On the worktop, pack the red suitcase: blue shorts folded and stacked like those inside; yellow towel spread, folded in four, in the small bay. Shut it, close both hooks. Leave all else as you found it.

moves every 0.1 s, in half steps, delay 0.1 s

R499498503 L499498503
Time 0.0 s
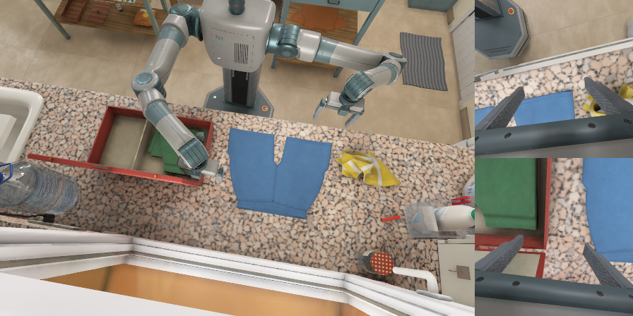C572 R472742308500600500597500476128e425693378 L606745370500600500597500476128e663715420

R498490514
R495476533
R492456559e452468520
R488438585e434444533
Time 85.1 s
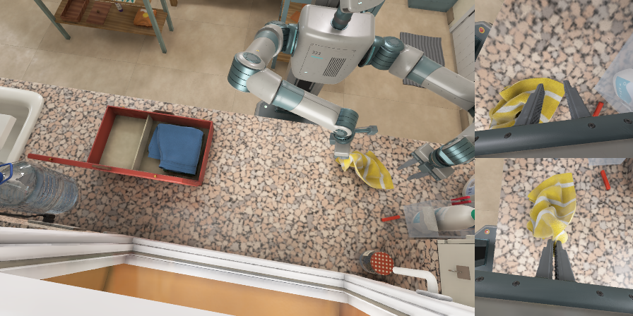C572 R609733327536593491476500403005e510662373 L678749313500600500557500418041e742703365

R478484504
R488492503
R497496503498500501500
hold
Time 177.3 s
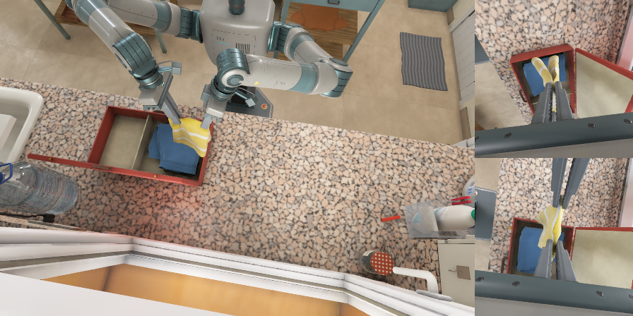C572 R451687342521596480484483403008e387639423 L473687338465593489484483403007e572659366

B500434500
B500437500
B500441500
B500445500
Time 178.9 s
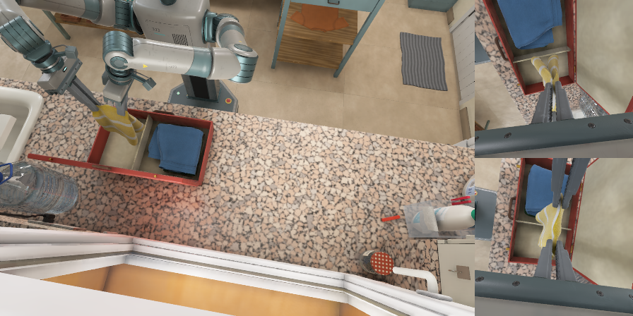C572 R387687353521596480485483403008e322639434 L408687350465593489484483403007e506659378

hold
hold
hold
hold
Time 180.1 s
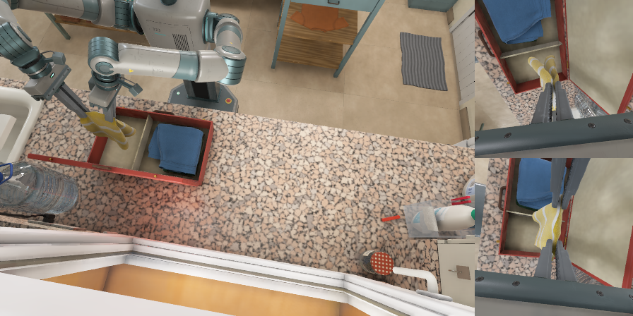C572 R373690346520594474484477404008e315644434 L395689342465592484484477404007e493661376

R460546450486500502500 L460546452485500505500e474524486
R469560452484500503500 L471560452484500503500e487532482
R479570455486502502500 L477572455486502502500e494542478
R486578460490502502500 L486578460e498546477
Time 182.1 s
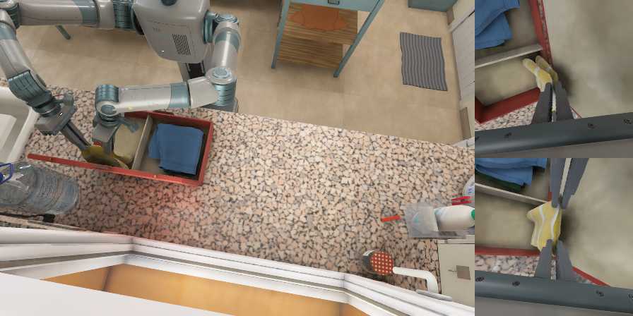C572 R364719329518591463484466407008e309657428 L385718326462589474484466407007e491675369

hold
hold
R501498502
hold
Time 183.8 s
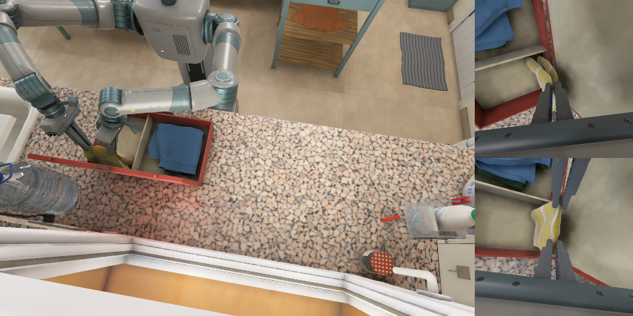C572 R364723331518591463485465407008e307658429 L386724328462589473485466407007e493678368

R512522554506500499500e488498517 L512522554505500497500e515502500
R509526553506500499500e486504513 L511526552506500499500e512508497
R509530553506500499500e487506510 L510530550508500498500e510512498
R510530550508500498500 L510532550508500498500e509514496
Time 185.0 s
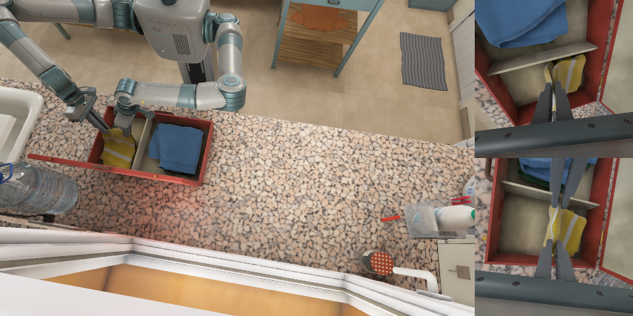C572 R369742358520595476484479404008e299660436 L390742354465592486484480403007e499683366

R509542544514500498500e488528488 L509544544514500498500
R508544542514500498500e484540483 L510542541514500498500
R508544542514500498500 L508542542514500498500
R508542542514500498500 L508542542514500498500
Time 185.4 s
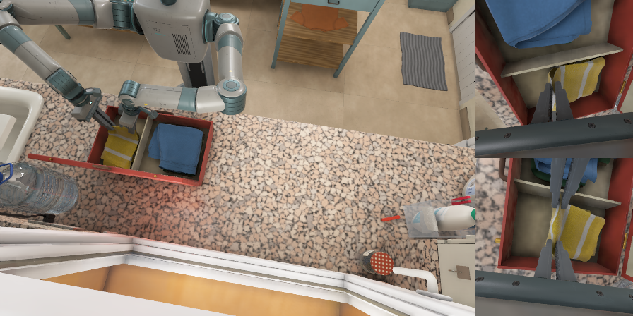C572 R370749364521596483484486402008e297664435 L391749361466594493484487402007e499686365

R508542542514500498500 L509544544514500498500
R508542542513500499500 L510542541513500499500
R509540538512500497500 L509540538511502499500
R507534534510500498500 L508534532510502498500
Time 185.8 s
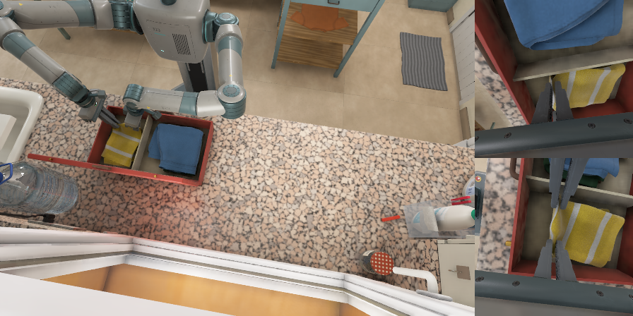C572 R371757372523597491483495402008e295669433 L393757368467594501484495401007e500693363

R505526526508500498500 L505526526508500498500
R505518520 L505518520506500499500
R503510512504500500500 L504510514
hold
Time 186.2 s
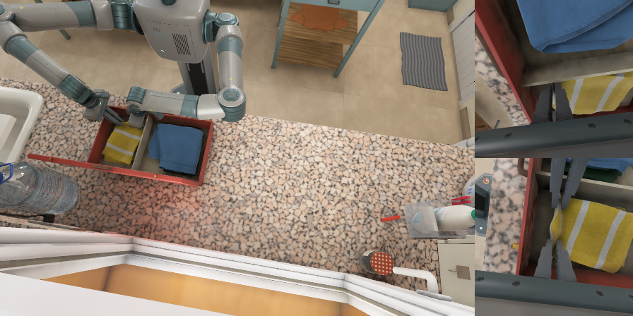C572 R372762376524597495483499401008e295671433 L393762372468594505483499401007e500695363

hold
hold
R504502509 L503502507e498496501
R504506514500500500516 L503504512500500500517
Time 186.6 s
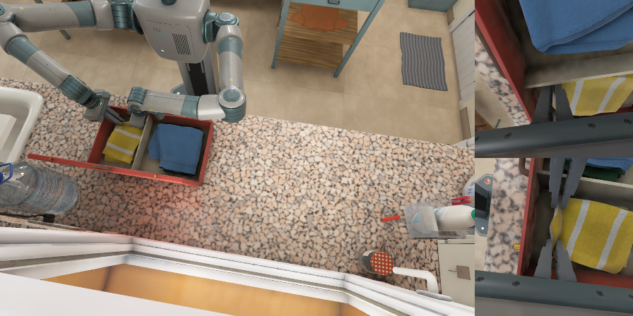C572 R372762376524597496483500401008e295671432 L393762373467594505483500401007e500696363

L503504512
R503502507
hold
R503496503 L503496503
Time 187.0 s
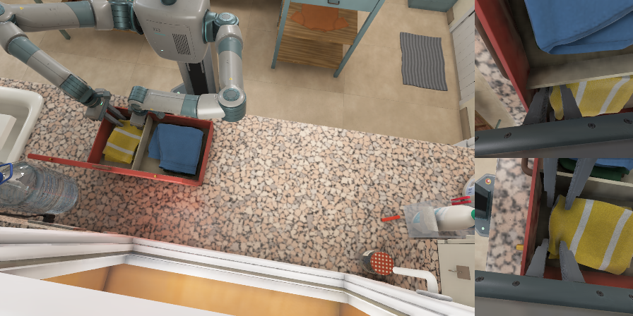C572 R372763378524597496483500401024e294672433 L393763374467594505483500401024e500695363

R502486504 L503486503
R502472504 L503472505
R502452504e505478511 L503452505
R503434505 L502434504
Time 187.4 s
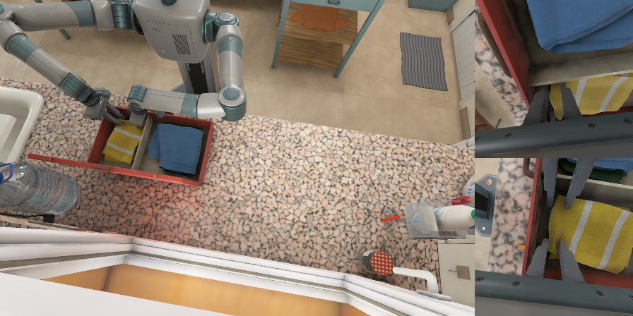C572 R372759378524597496483500401024e294670434 L394760375468594505483500401024e500693363

R503418503 L503416501
R503406501 L503406501
R503396497e511464519 L501396497
R500394496e515460517 L503394497
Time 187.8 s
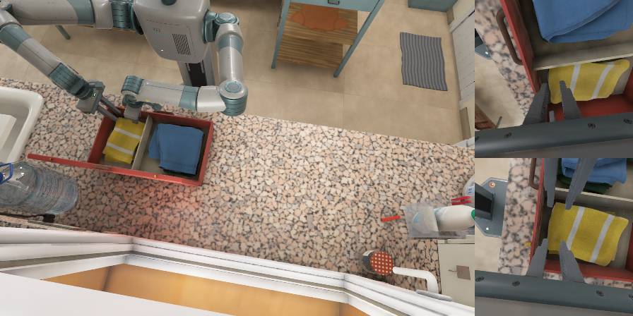C572 R372744378524597496483500401024e295664438 L394744374467594505483500401024e500685365

R503414497 L509406491500500496500
R503442497500500504500 L520420486498500492500
R504458494501500506500 L535422480498500486500e496448520
R504460489502500508500 L548410471496500482500e498440525
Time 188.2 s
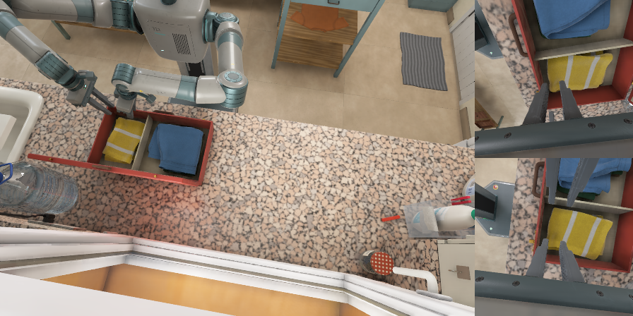C572 R372732377522597496483500401024e298659440 L396729372472596505483500401024e500676368

R504456489502500508500 L559402466495500480500e497438528
R504454489500500509500 L565402464497500479504e499444527
R501454488501500511500 L567406463496500482500
R501454488502500510500 L568408462498500486510
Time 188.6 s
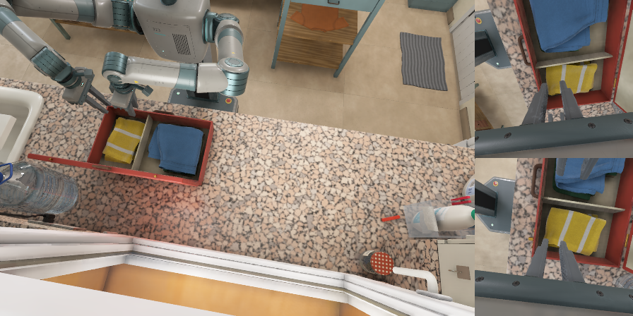C572 R372725375517598497483500401024e302654439 L406712365483598503483500401028e500666373

R500454487 L573412462
R501454484500500504500 L576414459498500496507
R501456482 L580418459e538476520
R499456483 L580420459500500500505e535478519
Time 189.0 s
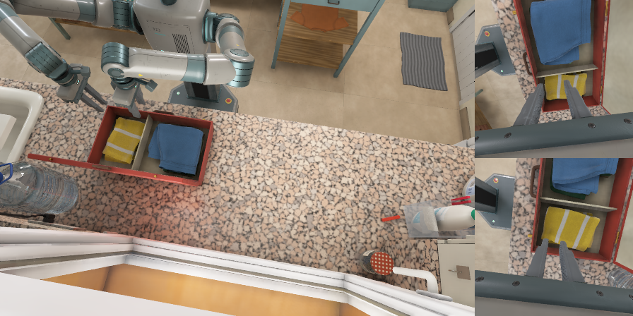C572 R372717372514599497483500401024e306651437 L419698358486599502483500401043e505661377

R498460486 L577432462e534476522
R498466486 L570442466e530470526
R499474487 L556456474e523472522
R500480491 L542466481
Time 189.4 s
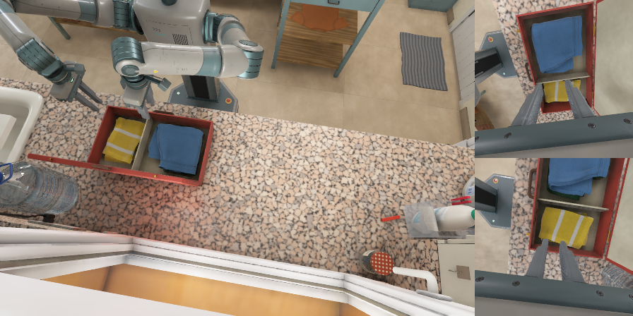C572 R371711369514599497483500401024e308649437 L431687351486599503483501401048e511656381

R500488496 L526480490
L514492496497500499503
hold
hold
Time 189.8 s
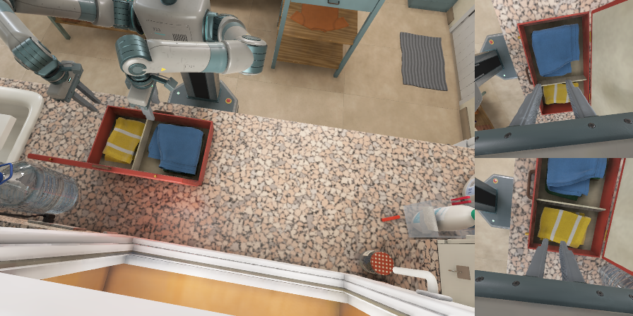C572 R371710368514599497483500401024e309649436 L434685350486599502483500401051e513654382

L501498502500500500500
R502498504 L501498502
hold
hold
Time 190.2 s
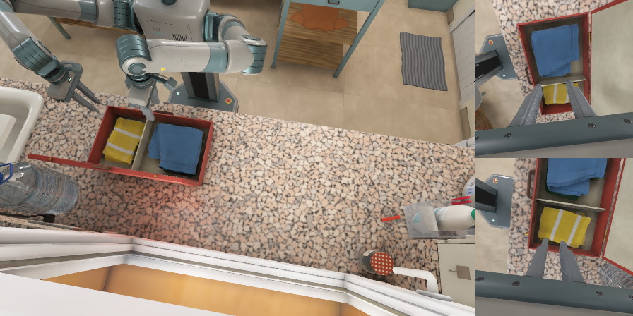C572 R371710368514599497483500401024e309649436 L434685350486599502483500401051e513654382

hold
hold
L500498504
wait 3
R488498512501492502500 L497488499497500499500
R472500526500484504500 L492478493494498501500
R451502542500472509500e472510526 L484462485488498499500e471470518
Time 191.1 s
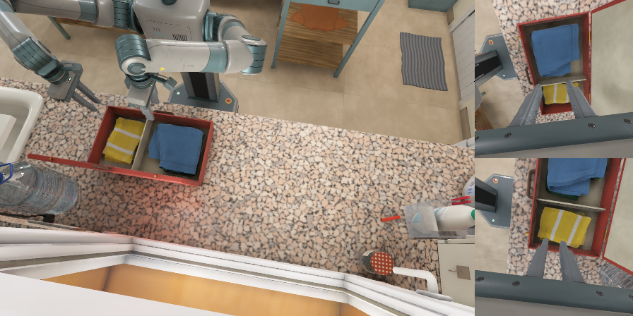C572 R370710369513599498485500401024e307649437 L434684349486599502483499401051e511654382

R437502553498464510500e464514536 L478450477484500499500e464456527
R430504559499458512500 L475444474481500498500e456454529
R433504560499456512500 L475444470480500500500e455466521
R437506555500456513500 L476450467480498500500e454476515
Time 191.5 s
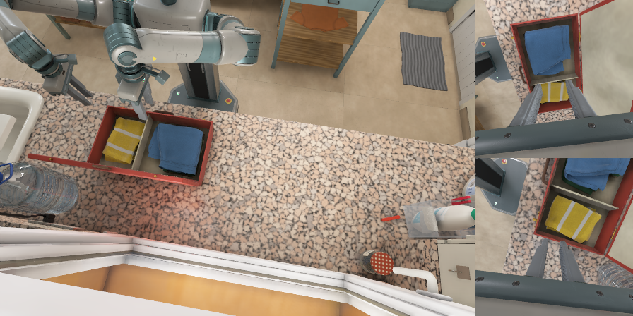C572 R360711377508600499507499400024e300652445 L430676345487599493483491402051e505646387

R445508552500456513500 L477454464480498500500e455480512
R452508549501456511500 L478460462479498498500e455482512
R458508548500456509500 L477464464479500498500
R464508545500456504500 L476470463479500498500
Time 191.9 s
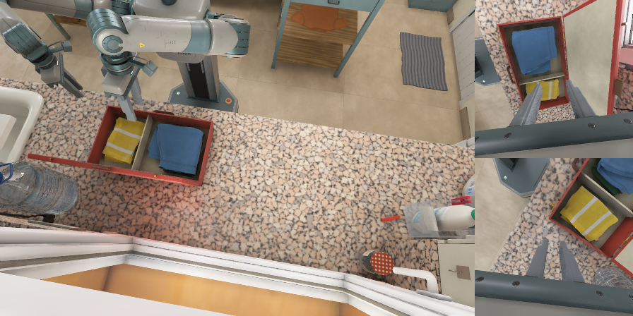C572 R350712386501600500533499406024e293656451 L425668339487597482484480403051e498643389

R467508544499456503503 L475478461480500500500
R469512543501454502500 L476486458482498499500
R471512542501454502500 L476492458482498499500
R473514541503454501500e471532527 L475496456482498499500
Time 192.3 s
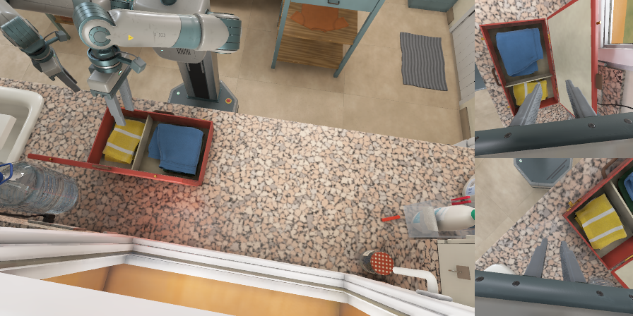C572 R344714394500600499558499418027e287663457 L421665332488595471484469406051e492642390

R475514540502456499500e473530528 L475496456480498500500
R477516537500456500500 L475496454480498500500
R479516536500456500503 L476496454482498499500
R481518535500454500500 L473498451482500499500
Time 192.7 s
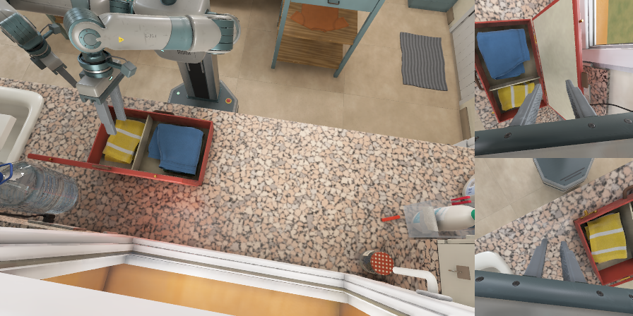C572 R339717400500600499577500437027e282668462 L416664323489591461486459410051e487642390

R483520534501454502500 L474498448482500499500e462508498
R488520532501456502500 L473498446482498499500e460508499
R492520530501456502500 L474496448482498499500e457508498
R496518526500460500500 L476496452483498501500e460512494
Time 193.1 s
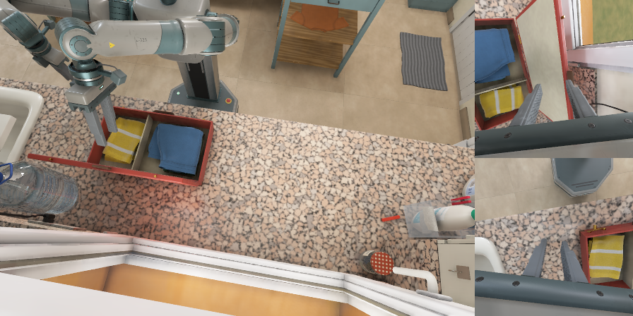C572 R335721406500600500592500460030e278674466 L410664314490587452486451414051e480644389

R499518522500464500500 L480498456485498500500
R501514517500472500500 L486500465487498501500
R503510512500480500500 L490500474491500500500
R503504507500488500500
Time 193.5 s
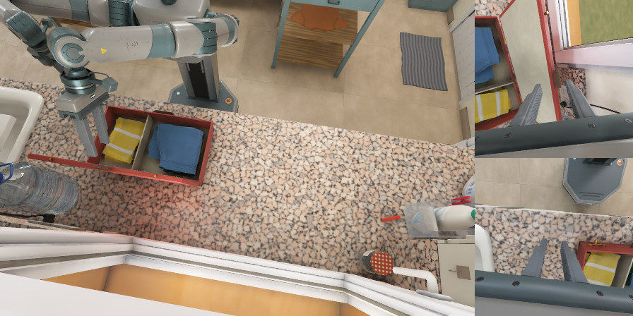C572 R335724409500600500598500480030e277677467 L406664307490583445487444418051e476645389

hold
hold
hold
hold
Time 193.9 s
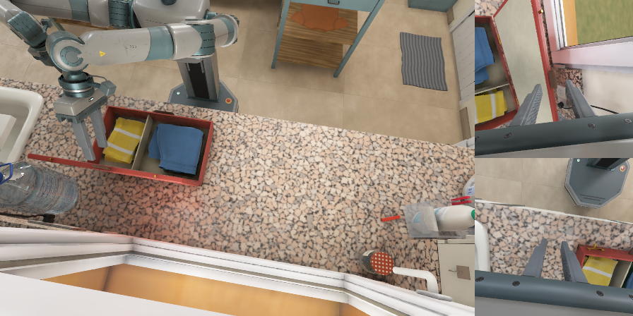C572 R335725409500600500599500484030e277678467 L406664305490582444486443419051e475646389

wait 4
L504506500
L505518497502500499500
L506534493504500500500
L504542489506500499500
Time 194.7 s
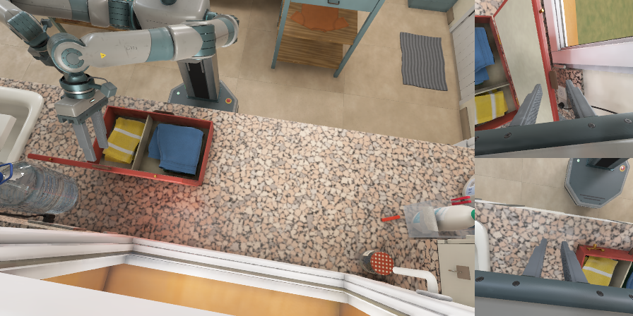C572 R335725409500600500599500484030e277678467 L406666305490582444486443419051e476646388

L502548486506500499500
L501548484506500499500
L501542482
L501536482
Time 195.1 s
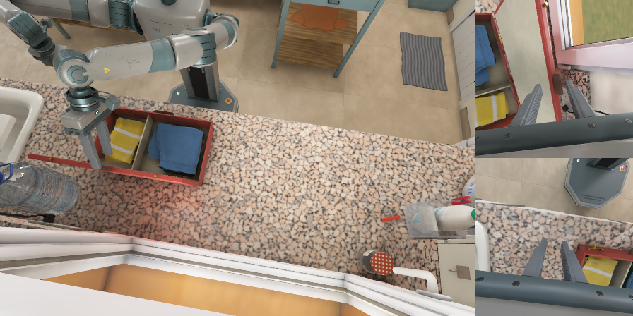C572 R335725409500600500599500484030e277678467 L406675302491585447486447417051e476650385

L500526487
L502518490
L502510495
Le489502501
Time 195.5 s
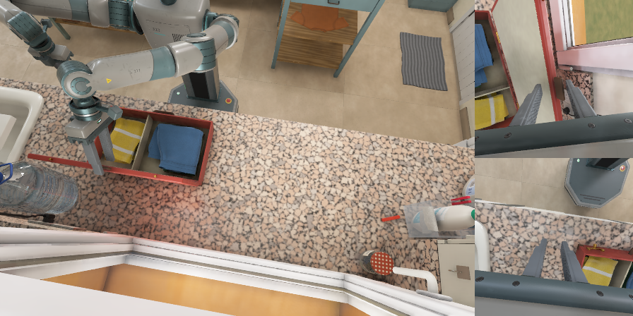C572 R335725409500600500599500484030e277678467 L405680299491585448486447416051e475653382

L503500501
hold
hold
hold
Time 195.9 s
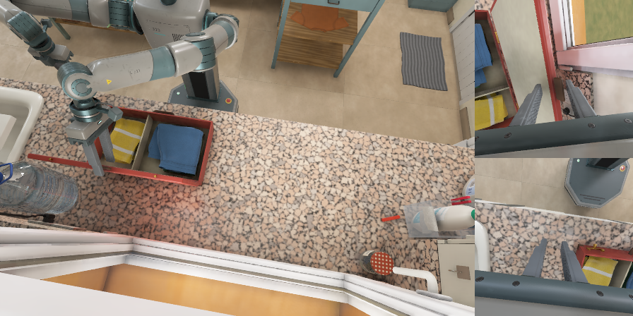C572 R335725409500600500599500484030e277678467 L405680299491585448486447416051e475653383

L506496513
L508492527500500500496
L510488541498500501500
L511488552496500500497
L514486568494500501500
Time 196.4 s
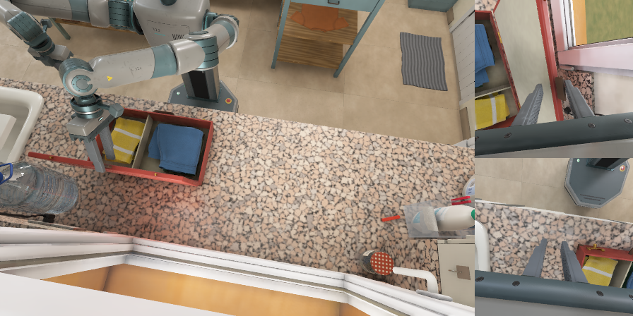C572 R335725409500600500599500484030e277678467 L406679303491584447486446417044e480650384

L518488586494500501496e560466521
L519490604495500503500e567462526
L521496613495500503496e566464529
L521506618495500503500e562468529
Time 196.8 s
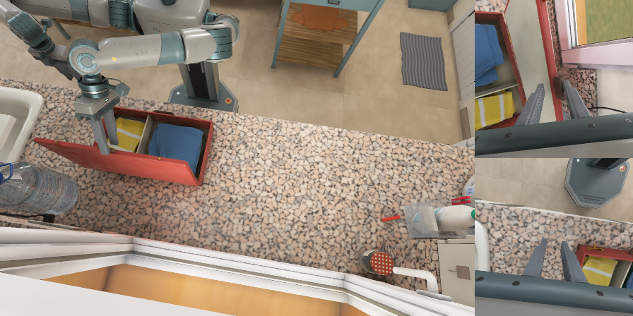C572 R335725409500600500599500484030e277678468 L408677318490582443487442419036e493644388

L521512612496500500500
L516512578
L509506540500500500500
hold
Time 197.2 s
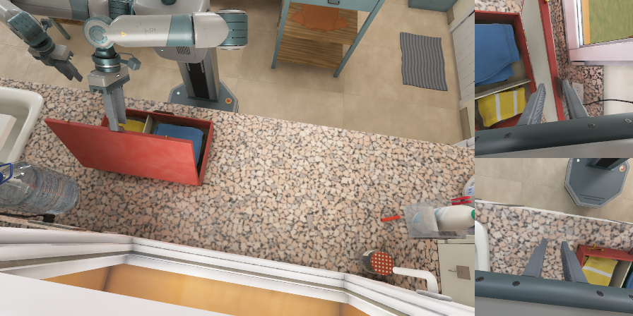C572 R335725410500600500599500484030e277678467 L412679334490580440487440421036e500640392

hold
hold
hold
L508510541498500501497
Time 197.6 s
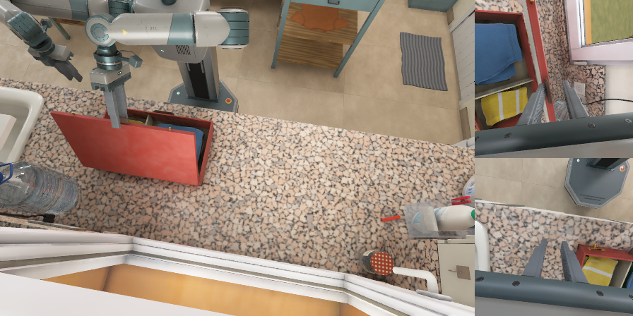C572 R335725409500600500599500484030e277678467 L411679335490580441487440421036e500640392

L514524577494500501496
L519538604492500502500e535480523
L523546606494500501500e531480525
L520554601496500502500e523484520
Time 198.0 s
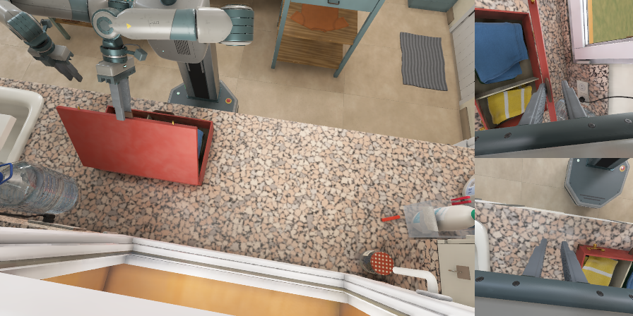C572 R335725409500600500599500484030e277678467 L413684347490578438487437423033e506637396

L519564593496500502500e513490514
L515572585e503494507
L515580581500500500503e495498503
L515588575e485502496
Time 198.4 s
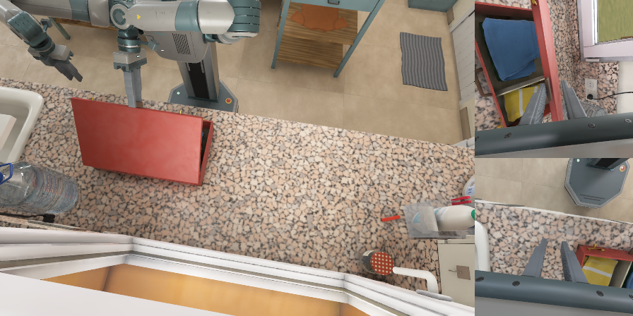C572 R335725409500600500599500484030e276678467 L416695363489576436488435425033e508635398

L514594568502500499503
L512596559500500500500
L510596550500500500504
L510594541
